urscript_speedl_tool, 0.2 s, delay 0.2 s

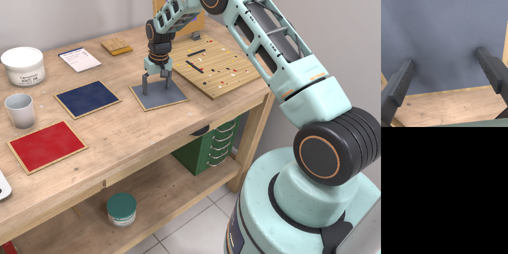R -36 737 999, -1 100 0, -86 0 -51, 80. Camera 755, 8 67 74, 99 -12 0

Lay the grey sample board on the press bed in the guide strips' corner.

speedl(in_tool([0.172, -0.050, -0.003, 0.04, 0.02, 0.52]), a=5)
rq_move(0)
